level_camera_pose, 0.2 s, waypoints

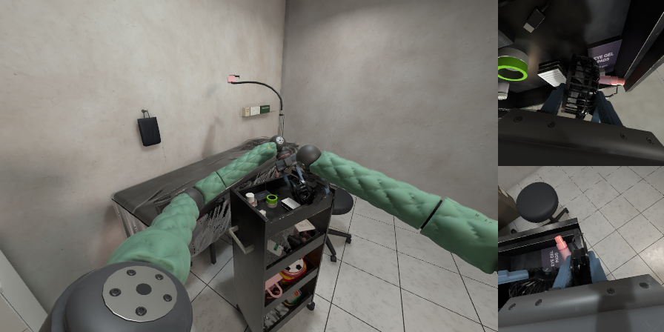R 315 383 665, 50 81 32, 53 0 -85, 27. L 220 396 755, 37 74 -56, 93 -32 18, 56. Camera 1296, 0 38 92, 100 0 0
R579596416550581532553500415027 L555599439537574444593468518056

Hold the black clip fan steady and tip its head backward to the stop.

R579596416550581531554500416001 L556599439527578443595469503042
